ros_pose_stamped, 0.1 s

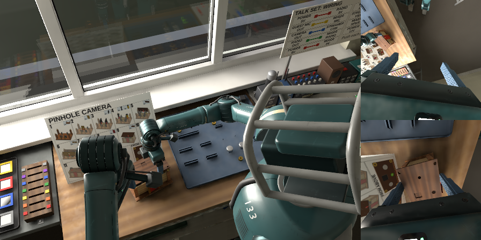R 484 -237 119, 0 0 -100, -71 70 0, 91. L 390 146 566, 0 0 -100, 0 100 0, 110. Base. Camera 171 393 1226, 19 -60 -77, -96 -28 -2
right_pose: {position: {x: 0.4840, y: -0.2373, z: 0.1195}, orientation: {x: 0.387, y: -0.922, z: -0.002, w: 0.001}}
right_gripper: {position: 0.0914}
left_pose: {position: {x: 0.3903, y: 0.1464, z: 0.5665}, orientation: {x: -0.001, y: 1.000, z: 0.000, w: 0.000}}
left_gripper: {position: 0.1100}
base: {forward: 0.0000, left: 0.0000, turn_left: 0.000}

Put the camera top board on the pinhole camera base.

right_pose: {position: {x: 0.4831, y: -0.2380, z: 0.1165}, orientation: {x: 0.387, y: -0.922, z: -0.002, w: 0.001}}
right_gripper: {position: 0.0819}
left_pose: {position: {x: 0.3903, y: 0.1465, z: 0.5662}, orientation: {x: -0.001, y: 1.000, z: 0.000, w: 0.001}}
base: {forward: 0.0002, left: 0.0000, turn_left: 0.000}
